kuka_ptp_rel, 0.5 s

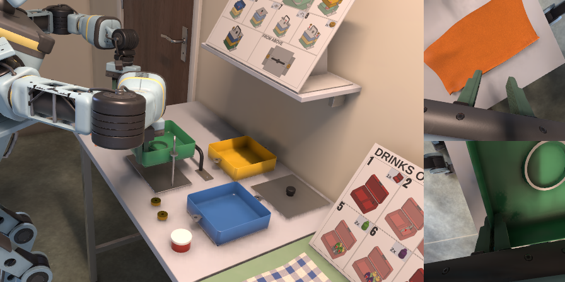R joints 133 69 -115 132 89 -79 -27, 374 -296 99, -1 2 -100, 100 -2 -1, 3. L joints 114 31 -90 99 -84 86 -69, 479 100 107, -12 -11 -99, -68 74 0, 40. Torso joints 404. Base. Camera -51 -1208 711, 52 71 -48, 83 -54 9

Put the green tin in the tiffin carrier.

R: PTP_REL {A1 -8.42, A2 -1.50, A3 -2.73, A4 -2.04, A5 -9.28, A6 6.87, A7 1.47}
R: GRIP(0.0)
